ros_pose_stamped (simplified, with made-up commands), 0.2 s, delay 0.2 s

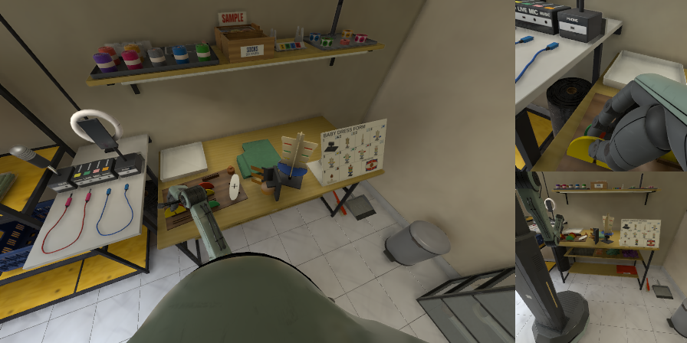R 565 309 916, -11 47 -88, 97 25 2, 0, tips 20 48 148, 30 65 150, 5 65 149, -13 49 72. Base. Head -10 49. Camera 107 -13 1629, 64 -11 -76, -17 -99 0
pose: {position: {x: 0.5647, y: 0.3086, z: 0.9157}, orientation: {x: -0.592, y: -0.766, z: -0.159, w: 0.192}}
gripper: {position: 0.0000}
thumb: {thumb_x: 0.0196, thumb_y: 0.0478, thumb_z: 0.1483}
index: {index_x: 0.0304, index_y: 0.0653, index_z: 0.1497}
middle: {middle_x: 0.0054, middle_y: 0.0652, middle_z: 0.1490}
ring: {ring_x: -0.0133, ring_y: 0.0495, ring_z: 0.0715}
base: {forward: 0.0000, left: 0.0000, turn_left: 0.000}
head: {pan: -0.173, tilt: 0.859}

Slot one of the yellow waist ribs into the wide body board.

pose: {position: {x: 0.5675, y: 0.2949, z: 0.9388}, orientation: {x: -0.604, y: -0.753, z: -0.166, w: 0.201}}
gripper: {position: 0.0002}
thumb: {thumb_x: 0.0236, thumb_y: 0.0794, thumb_z: 0.1337}
index: {index_x: 0.0272, index_y: 0.0487, index_z: 0.1421}
middle: {middle_x: 0.0063, middle_y: 0.0507, middle_z: 0.1413}
ring: {ring_x: -0.0133, ring_y: 0.0505, ring_z: 0.0685}
